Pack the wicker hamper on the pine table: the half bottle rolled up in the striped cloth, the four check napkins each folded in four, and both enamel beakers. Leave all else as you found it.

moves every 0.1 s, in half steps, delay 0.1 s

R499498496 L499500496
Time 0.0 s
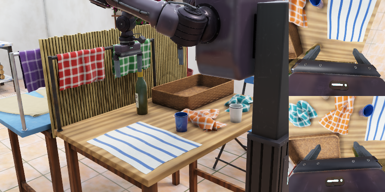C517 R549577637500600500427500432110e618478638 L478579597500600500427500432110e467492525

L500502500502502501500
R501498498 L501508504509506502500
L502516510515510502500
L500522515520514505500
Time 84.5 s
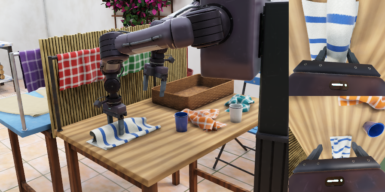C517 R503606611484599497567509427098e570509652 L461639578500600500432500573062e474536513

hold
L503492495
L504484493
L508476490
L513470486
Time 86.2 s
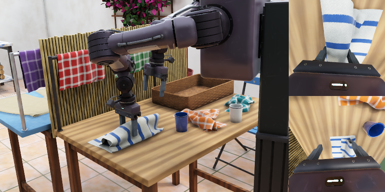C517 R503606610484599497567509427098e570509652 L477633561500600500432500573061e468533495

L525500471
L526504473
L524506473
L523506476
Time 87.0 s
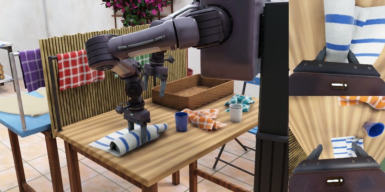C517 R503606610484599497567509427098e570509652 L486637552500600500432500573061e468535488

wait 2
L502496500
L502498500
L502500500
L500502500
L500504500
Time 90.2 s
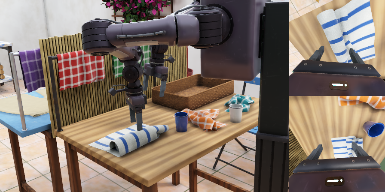C517 R503605610484599497567509427098e570509652 L485621551500600500472500596084e466524485

L500500498500532500500
L499498496500532500500
L501498496500532500497
L501498496500532500500
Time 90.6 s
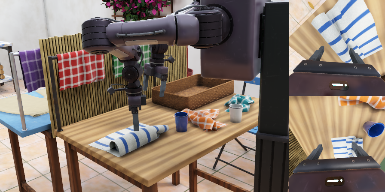C517 R503606610484599497567509427098e570509652 L485621550500600500497500600084e466523485

L499500496500532500500
L499500496500532500500
L500498498500530500500
L501498498502530500500
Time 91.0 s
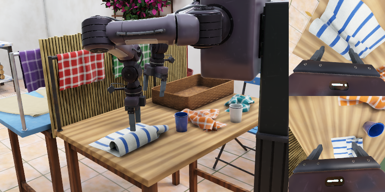C517 R503606610484599497567509427098e570509652 L484621550500600500522500597081e466522485

L501498496502532500500e500486500
L499498496500532502500
L500500498500532502500
L501500498500532500497
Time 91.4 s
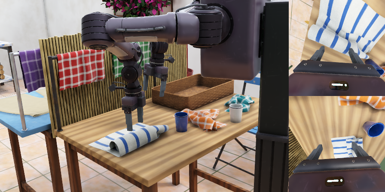C517 R503606610484599497567509427098e570509652 L484621550500600500546500589081e466519485

L499498496500532500500
L499498496500532500500
L501498496500530500500
L501500498500522500500
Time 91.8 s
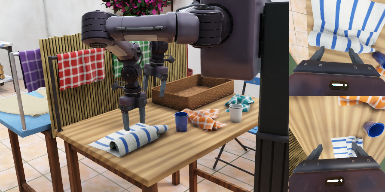C517 R503606610484599497567509427098e570509652 L484621549500600500566500575079e466518486

L501500498500514500500
L500498498500508500500
hold
hold
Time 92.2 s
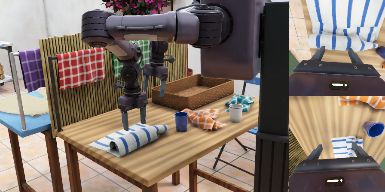C517 R503606610484599497567509427098e570509652 L483621549500600500574500568078e467517486

hold
L502504500
L500508502
L500514502
L502520500
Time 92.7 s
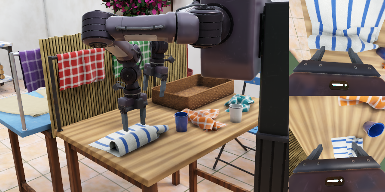C517 R503606610484599497567509427098e570509652 L483622550500600500573500568078e467518486

L501518498
L500510498
L502504500
hold
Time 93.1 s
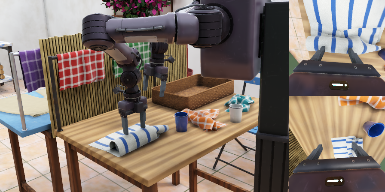C517 R503606610484599497567509427098e570509652 L483625550500600500573500568078e466520487

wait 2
L501500498
L501502498
L501504498
hold
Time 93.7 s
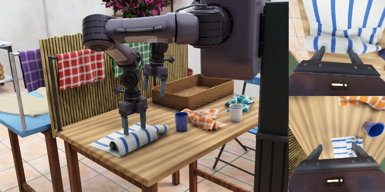C517 R503606610484599497567509427098e570509652 L483626550500600500573500568078e467520487

hold
hold
L500500500
L497500503
L494500508
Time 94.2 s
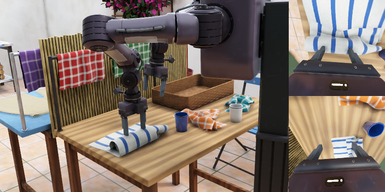C517 R503606610484599497567509427098e570509652 L483627550500600500573500568078e467521487

L492500508
L492502508
L492502508
L492504508
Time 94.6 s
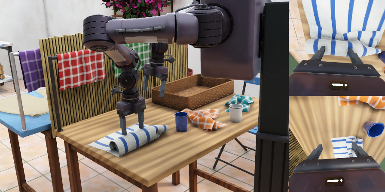C517 R503606610484599497567509427098e570509652 L481627552500600500573500568078e467521489

L492504510
L490502511
L490502511
L490502511
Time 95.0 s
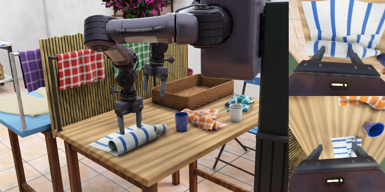C517 R503606610484599497567509427098e570509652 L478627555500600500573500568078e467521491

L490504511
L488502511
L488502511
L488504511
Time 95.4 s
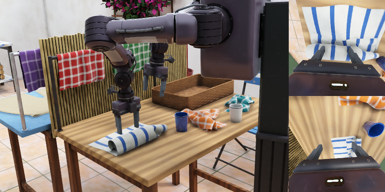C517 R503606610484599497567509427098e570509652 L476628558500600500573500568078e467522493

L490506511
L490506511
L490508511
L492508510
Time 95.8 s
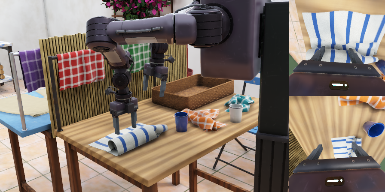C517 R503606610484599497567509427098e570509652 L473629560500600500573500568078e467523496

L490508509
L490508509
L492510508
L494508508
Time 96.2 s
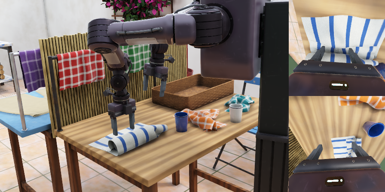C517 R503606610484599497567509427098e570509652 L471632563500600500573500568078e468524499

L495506505
L495504503
L498502500
hold
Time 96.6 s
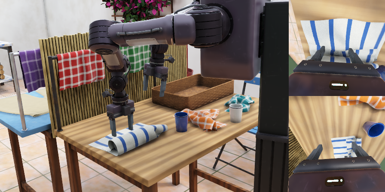C517 R503606611484599497567509427098e570509652 L469633564500600500573500568078e468525501

hold
L501484498500494502500
L501468498500486502504
L503454497502478500500
L505450495502474500505
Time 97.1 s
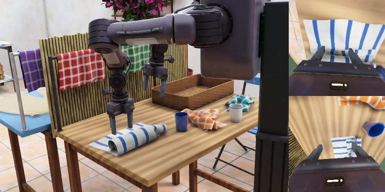C517 R503606611484599497567509427098e570509652 L469630564499600500570500572078e468524500

L508464492504472501500
L512486491506470500500
L512496491507470502500
L510496491507470502500
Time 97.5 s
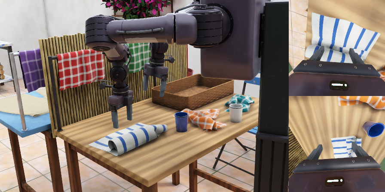C517 R503606610484599497567509427098e570509652 L471623563499600503553498585083e467522494

L511496493506470500500
L512496491506470500503
L514496490509470502500
L512496491509470502500
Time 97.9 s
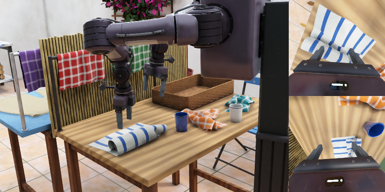C517 R503606610484599497567509427098e570509652 L473622562497600508531494595083e467524489

L510496491506470500500
L510496491506470500504
L512496491507470502500
L512496491507470502500e499500488
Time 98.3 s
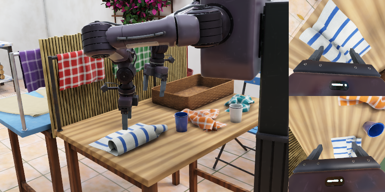C517 R503606610484599497567509427098e570509652 L475621560493599512508488599087e467526484

L510496489506470500500
L510496489506470500500
L512496491509472502500
L512496491509472502503
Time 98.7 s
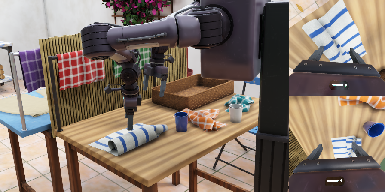C517 R503605610484599497567509427098e570509652 L477621558489598515485483597087e467526481

L510494491506470500500
L510496489506470500500
L513500488509472502500
L513504488514474505500
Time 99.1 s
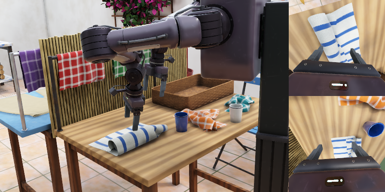C517 R503606610484599497567509427098e570509652 L479620556484597518463477590090e467528478

L515510486516476506500
L518516483518478508500
L520518482523480509500
L518518483523482509497
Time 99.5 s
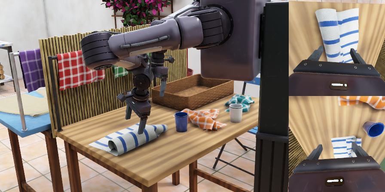C517 R503606610484599497567509427098e570509652 L483622553476594526448465578090e468532472

L512522489518484508500e512518468
L505530497514486507494e508516483
L497532505509492504500
L492528510
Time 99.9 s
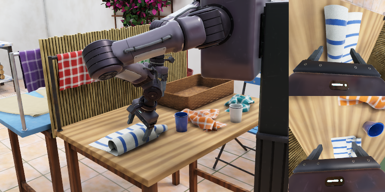C517 R503605610484599497567509427098e570509652 L485628551467587535441452565090e471537464

L496516507
hold
hold
hold
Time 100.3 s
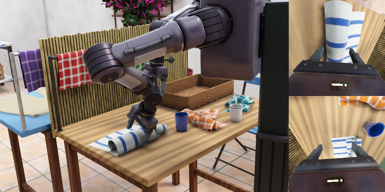C517 R503606610484599497568509427098e570509652 L484632553466587536441450563084e471539465

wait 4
L502500500
hold
hold
hold
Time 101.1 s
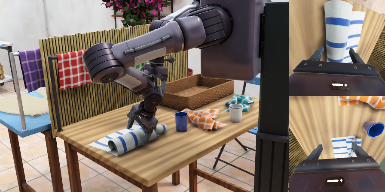C517 R503606610484599497567509427098e570509652 L484632553466587536441450563084e471539465

L500500500
L500502502500500500496
L499506502
L497508503500500502493
L499508502
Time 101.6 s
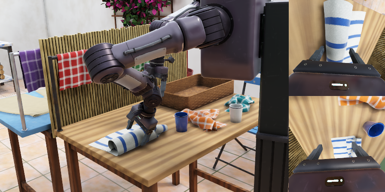C517 R503606610484599497567509427098e570509652 L483633553466587536441450563084e471539465

L499508504
L499506502
L498504500
L500502500
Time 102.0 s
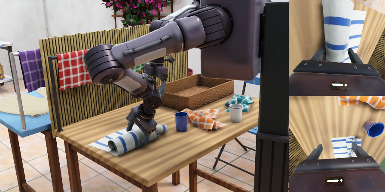C517 R503606610484599497567509427098e570509652 L482635554465586536441450563077e471540466

hold
hold
L502498500500500500487
hold
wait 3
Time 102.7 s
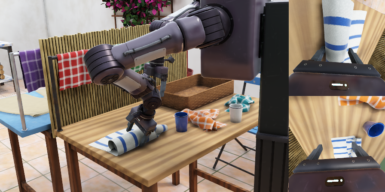C517 R503606610484599497567509427098e570509652 L482635554465587536441450563077e471540466

hold
hold
hold
hold
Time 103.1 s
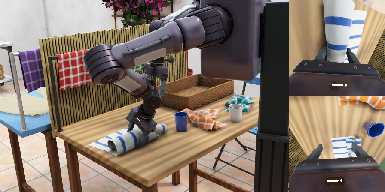C517 R503606610484599497567509427098e570509652 L482635554465587536441450563064e471540466

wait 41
L502498500500500500490
L502498500500500500490
L502500500500500500490
hold
L502498500500500500490
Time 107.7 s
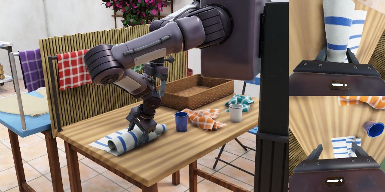C517 R503606610484599497567509427098e570509652 L482635554466587536441450563062e471540467

L502498500500500500490
L502500500500500500490
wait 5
L500500500497502495500
L498498500491502490500
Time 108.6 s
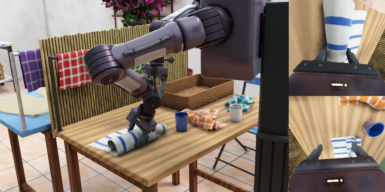C517 R503606610484599497567509427098e570509652 L482635554466587536441450563061e471540467

L499498502486500487500
L497498503486500487500
L497498503484500486500
L497496503484500486500
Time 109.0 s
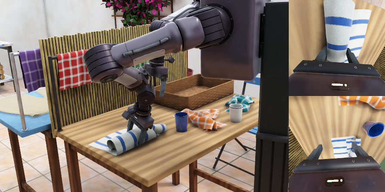C517 R503606610484599497567509427098e570509652 L482635555475593528437462568061e470540471

L497496505481500484500
L497494505481500482500
L497494505481500482500
L497494505481500482500
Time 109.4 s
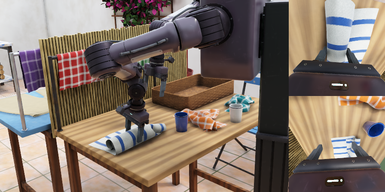C517 R503606610484599497567509427098e570509652 L481635556488598513433482572061e469539480

L495494505481500482500
L495494505480500480500e501492553
L497492503479500481500e502480565
L497494503479500483500e505478569
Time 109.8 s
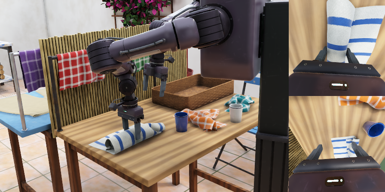C517 R503606610484599497567509427098e570509652 L480635557504600497432505573061e469538491

L497494505481500484500e509478568
L497494505481500484500e515482573
L497496503483500484500e518488570
L499496502483500484500e524494570
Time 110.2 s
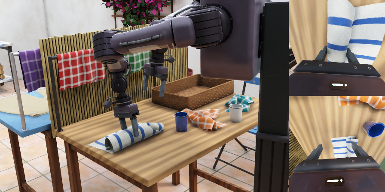C517 R503606611484599497567509427098e570509652 L479635558518597481435526571061e471533506

L498496500484500486500e529494573
L498498500486500487500e535500572
Re496504499 L498498499486500487500e541510570
L498498500489500490500
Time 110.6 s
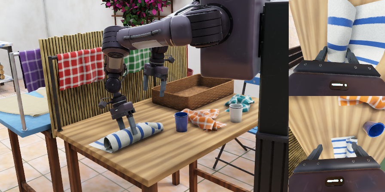C517 R503606611484599497567509427098e570508652 L478634559529590469439543566061e477532521

L499496502495500495500
hold
hold
hold
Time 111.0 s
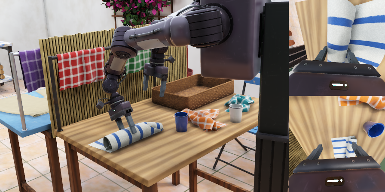C517 R503606611484599497567509427098e570509652 L477634560534587464441550564062e483534529

hold
L502500493e504500507
L504504491498500500510e507498511
L504504491498500500505
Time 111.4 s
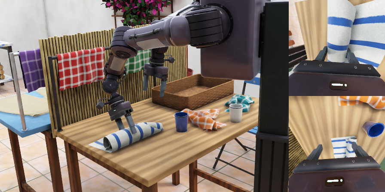C517 R503606611484599497567509427098e570509652 L477634560534587464441550564062e482534528

hold
hold
hold
hold
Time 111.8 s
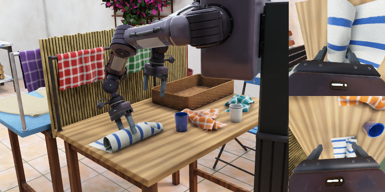C517 R503606611484599497567509427098e570509652 L477635559534587463441550563067e483533529

L503498497500500500508
hold
hold
hold
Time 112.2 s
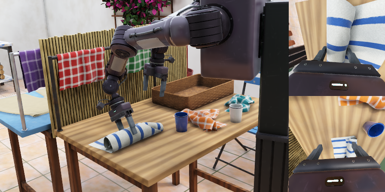C517 R503606611484599497567509427098e570509652 L478635559534587463441550563067e483533529

hold
hold
L501496496502500500504
L500492498505500503500
